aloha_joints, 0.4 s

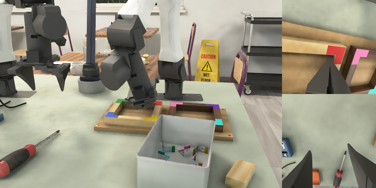R joints 47 19 87 74 93 42, 268 -51 901, 4 -4 -100, -8 100 -4, 75. L joints 28 7 125 65 102 27, 212 235 825, -16 32 -93, 8 95 31, 0. Camera 966 257 1133, -94 -7 -34, -7 100 -1
[0.494, 0.127, 2.180, 1.139, 1.772, 0.467, 0.00, 0.812, 0.327, 1.519, 1.298, 1.623, 0.733, 1.00]

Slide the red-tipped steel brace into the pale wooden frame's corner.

[0.499, 0.236, 2.099, 1.209, 1.772, 0.476, 0.00, 0.812, 0.327, 1.519, 1.298, 1.623, 0.733, 1.00]
